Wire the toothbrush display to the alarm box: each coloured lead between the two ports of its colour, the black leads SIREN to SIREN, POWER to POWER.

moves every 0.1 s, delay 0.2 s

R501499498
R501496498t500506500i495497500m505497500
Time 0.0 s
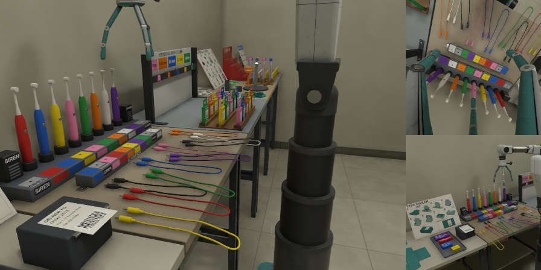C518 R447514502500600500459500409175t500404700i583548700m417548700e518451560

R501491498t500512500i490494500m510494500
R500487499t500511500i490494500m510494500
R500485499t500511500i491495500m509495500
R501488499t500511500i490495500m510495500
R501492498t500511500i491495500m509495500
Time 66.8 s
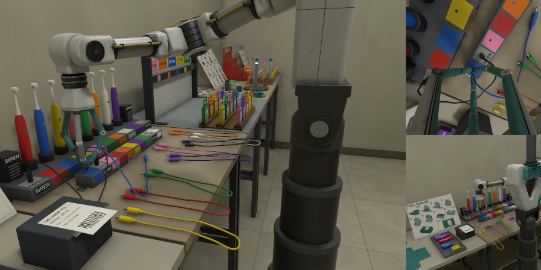C518 R421580444500600500595500470008t500490698i508505698m491506698e493502500

hold
hold
hold
R499501502495500497500t500514495i481489492m520488491
R498500503490500495500t500516494i478488490m523486489
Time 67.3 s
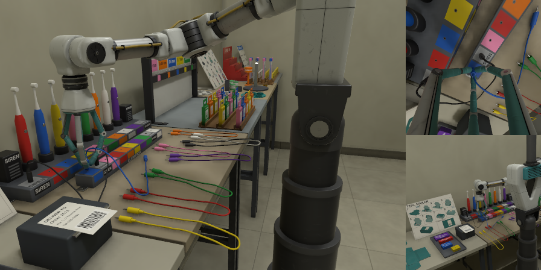C518 R421580444500600500595500470008t500490698i508505698m491506698e494502500

R498501504490500495500
R499503502t500516494
R501505500i478487490
R502507499
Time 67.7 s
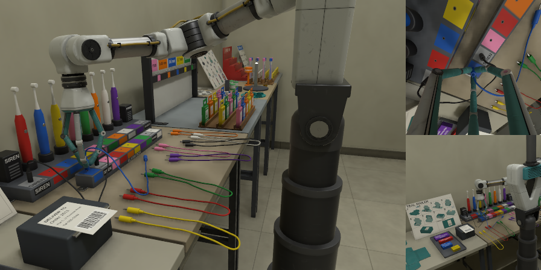C518 R421580445505600491595493471007t500490697i508505697m491506698e494502502

R502508499
R502509499
hold
hold
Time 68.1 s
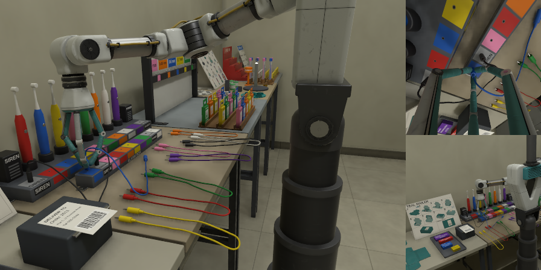C518 R421580445505599490595493471007t500490697i508504697m491506698e495502501

R501505499
R501502499
R501501499
hold
hold
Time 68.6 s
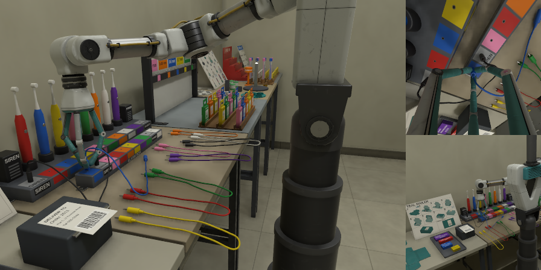C518 R421580445505599490595493471007t500490697i508504697m491506698e495502501

R501500499
R501499499t500511496i485491494m516490493
R501499498t500501500i497498499m504497498
R501499498501500500500t500494502i505503502m496502501
R501499497505500503500t500494502i506504502m495503501
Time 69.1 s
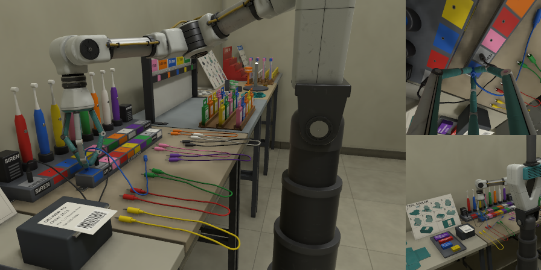C518 R421580445505599490595492471008t500489698i509504698m490506698e495502501

R501498496510500505500t500494502i506504502m495503502
R502491496509500505500t500498500i505503501m498501501
R502485497
R501483499t500501500i500501500
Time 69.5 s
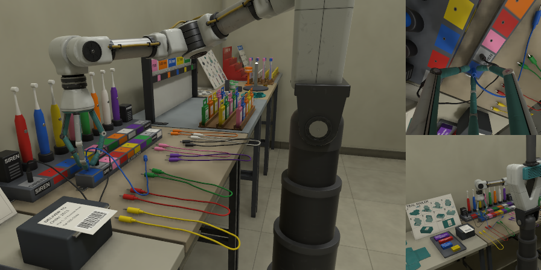C518 R421579444500600499595499470022t500483699i516509700m485509700e494502501

R501486500i499499500
R501491499i498499500
hold
hold
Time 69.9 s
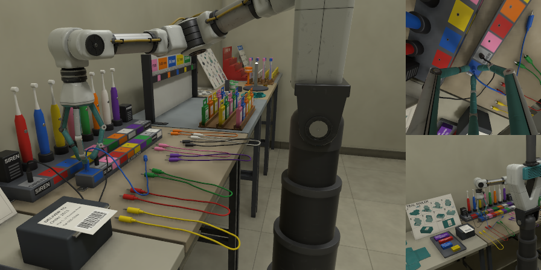C518 R421575445500600500595500470021t500483700i515509700m485509700e493500501

Rt500503500i497498500m503498500
Rt500506500i495497500m505497500
Rt500506500i495497500m505497500
Rt500506500i495497500m505497500
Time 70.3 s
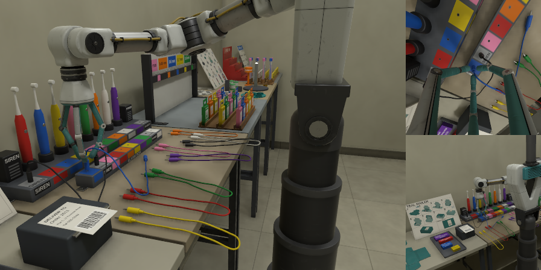C518 R421575445500600500595500470014t500487700i511507700m488507700e493500501

Rt500506500i495497500m505497500
Rt500506500i495497500m505497500
Rt500502499i496498498m504498498
Rt500506497i491495496m509495496
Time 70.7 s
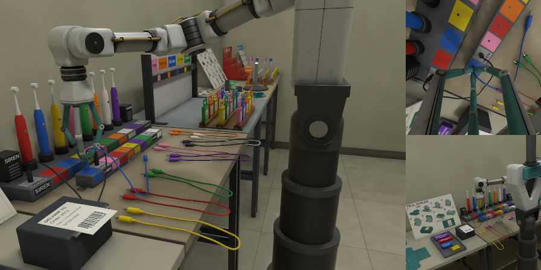C518 R421575445500600500595500470004t500493700i507504701m492505701e493500501

Rt500512495i484491493m516491493
R500502499t500513495i483491493m517490493
R501506498
R502510498
R502514498
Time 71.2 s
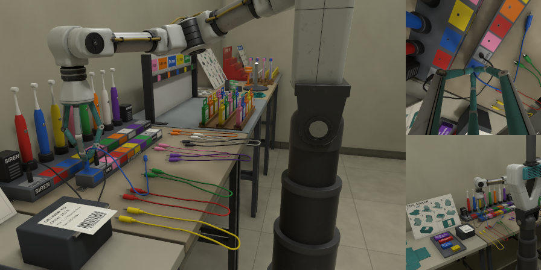C518 R421575445500600500595500470001t500495699i507504700m493504700e493500501

R502516499
R502517499
R502517499
R503516498
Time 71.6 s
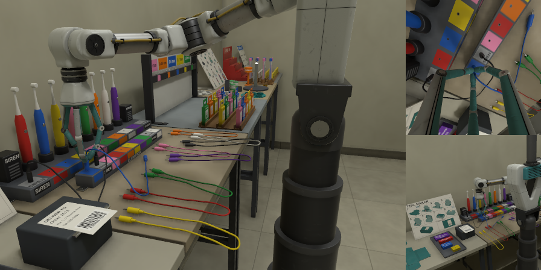C518 R421576444499600500595500470001t500495699i507503699m493503699e493501501

hold
R503515499
R503512499
R502508499
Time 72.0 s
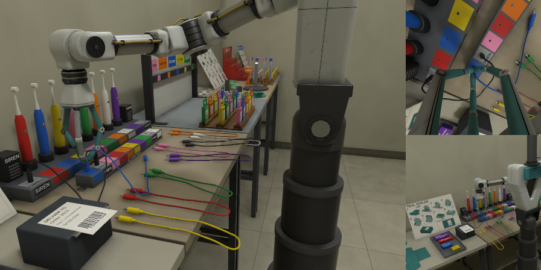C518 R421577444499600500595501470001t500494699i507503699m493503699e493501501

R502506499
hold
R502505499
hold
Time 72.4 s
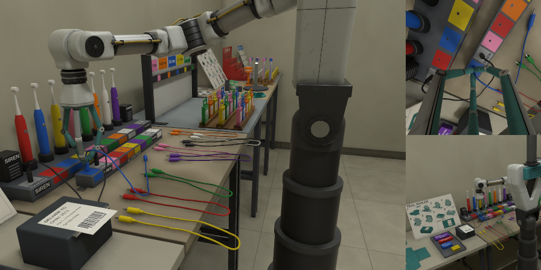C518 R421576444500600500595500470001t500495699i507503699m493503699e493501501

hold
R502502499t500510496i485492494m514493494
R502499499t500501498i494497497m506498497
Rt500492500i504503499m496503499
Rt500489501i508505500m493505500
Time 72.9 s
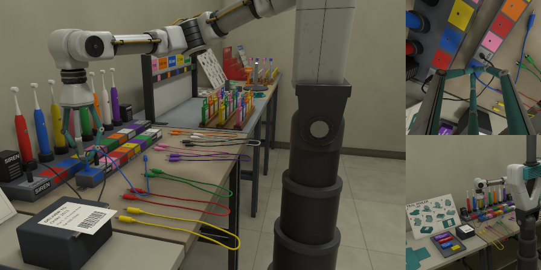C518 R421576444500600500595500470002t500494698i507503699m492503699e493501501

Rt500490502i509506501m492506501
R501498498t500496501i505503501m495503501
Ri501501500m499501500
R501497499
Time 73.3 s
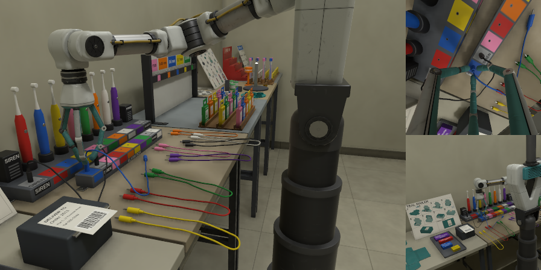C518 R421576444500600500595500470023t500483700i516509699m485509700e493501501

R501492499501501500500e498494502
R501484499
R501469498502503500500
R501455498503504501500
